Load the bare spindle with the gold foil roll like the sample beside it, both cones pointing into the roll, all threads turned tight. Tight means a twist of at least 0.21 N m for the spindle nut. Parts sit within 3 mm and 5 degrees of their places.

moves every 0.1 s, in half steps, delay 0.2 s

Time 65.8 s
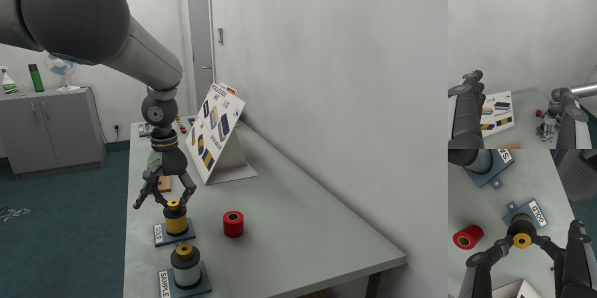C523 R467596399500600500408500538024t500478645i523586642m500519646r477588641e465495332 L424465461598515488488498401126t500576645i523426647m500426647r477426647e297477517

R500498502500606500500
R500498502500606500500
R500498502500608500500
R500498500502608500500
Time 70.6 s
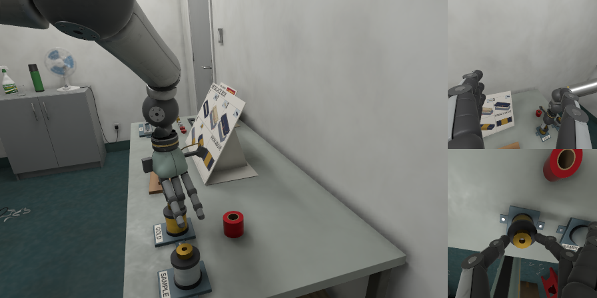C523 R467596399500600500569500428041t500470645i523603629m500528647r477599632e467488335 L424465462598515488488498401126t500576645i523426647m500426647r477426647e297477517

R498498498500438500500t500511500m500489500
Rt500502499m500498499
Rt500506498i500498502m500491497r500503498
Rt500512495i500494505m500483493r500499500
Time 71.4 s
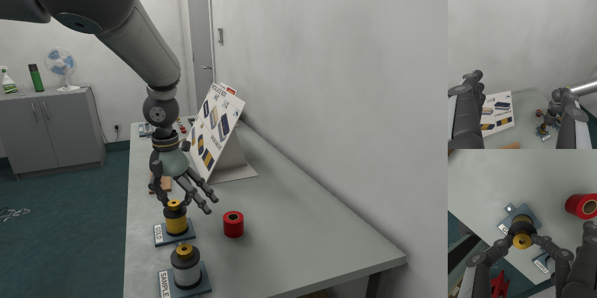C523 R468597399500600500595500468026t500477645i523597634m500520646r477596635e467487335 L424465462598515488488498401126t500576645i523426647m500426647r477426647e297477517

R496498498500600500500t500513496i500493505m500482494e500506502
R496498496500608500500t500514495i500493504m500480492r500496503
R496496498500608500500t500515495i500493504m500478492r500496503
R494498497500610500500i500493504
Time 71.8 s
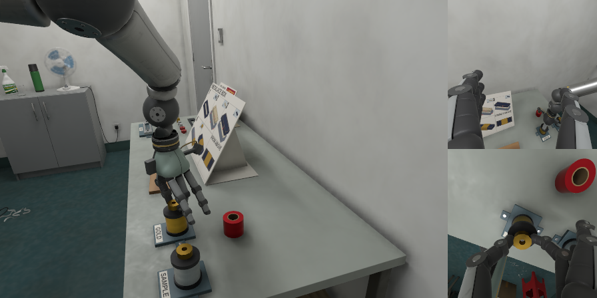C523 R468597399500600500557500418025t500478645i523589639m500521646r477589640e467488335 L424465462598515488488498401126t500576645i523426647m500426647r477426647e297477517

R494498497500608502500i500493504r500499500
R494498499500608502500e500508504
R492498499500610500500
R492496501502608500500
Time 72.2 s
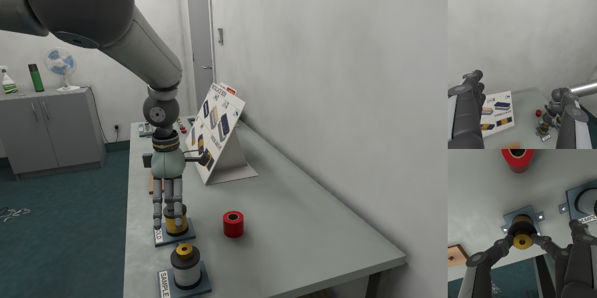C523 R468597398500600500477499403025t500478645i523582644m500520646r477585642e466490334 L424465461598515488488498401126t500576645i523426647m500426647r477426647e297477517

R494498503502610500500
R494498503500610500500
R493496505502608500500e499506506
R495498506502610500500
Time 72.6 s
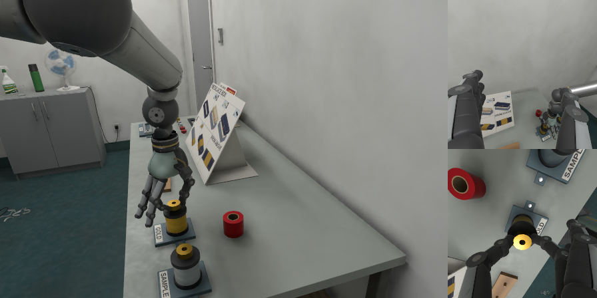C523 R468597398500600499413500450025t500478645i523580644m500520646r477583644e466493333 L424465461598515488488498401126t500576645i523426647m500426647r477426647e297477517

R495498506502608500500
R497496506502608500500
R497498506502608500500
R499498506502608500500
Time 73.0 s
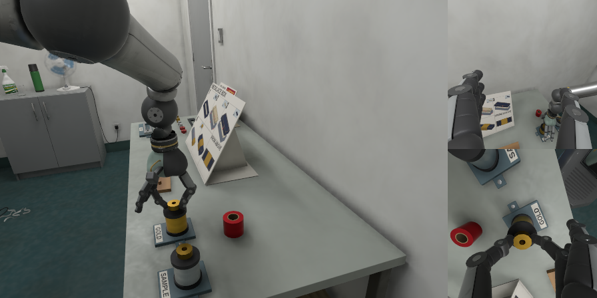C523 R467597398500600500408500540025t500478645i523580644m500521646r477583644e465495332 L424465461598515488488498401126t500576645i523426647m500426647r477426647e297477517

R499496506502610500500e499508506
R501498506500610500500
R501498506500608500500
R504496504502608500500
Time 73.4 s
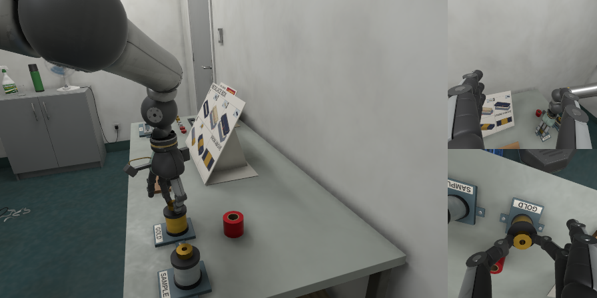C523 R467597399500600499458500591025t500478645i523580644m500520646r477583644e465497332 L424465462598515488488498401126t500576645i523426647m500426647r477426647e297477517

R504498502502608498500e500502502
R504498502500610498500
R504498500500610500500
R504498500502610500500
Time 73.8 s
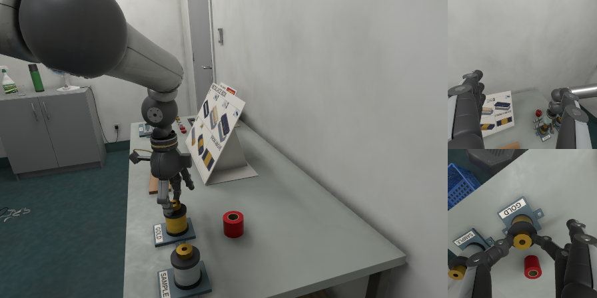C523 R467597399500600500537501593025t500478645i523580644m500520646r477583644e464498332 L424465462598515488488498401126t500576645i523426647m500426647r477426647e297477517

R504498498500608498500
R502498496500610498500
R502498496500588500500t500508498i500499500m500489497r500503498
R500498496500542500500t500500499i500501500m500499500r500501500
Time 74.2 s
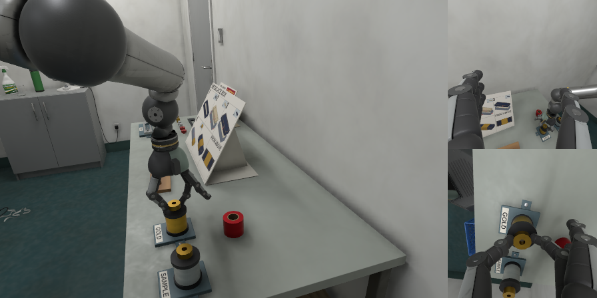C523 R467597400500600500596500526025t500477645i523580644m500520646r477583644e464501331 L424465462598515488488498401126t500576645i523426647m500426647r477426647e297477517

Rt500499500i500501500m500501500
hold
R500498498500500500500t500499500i500499500
Ri500501499m500501500
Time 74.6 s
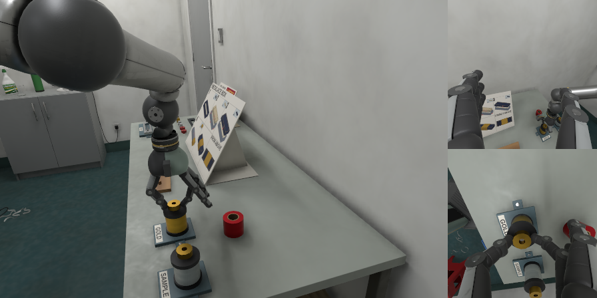C523 R467597399500600500599500515029t500475645i523581644m500522647r477583644e463502330 L424465462598515488488498401126t500576645i523426647m500426647r477426647e297477517

Rt500496500i500506496m500505500r500505497
Rt500494500i500513492m500506500r500511493
Rt500494500i500513492r500509494
Rt500497500i500513491r500511492
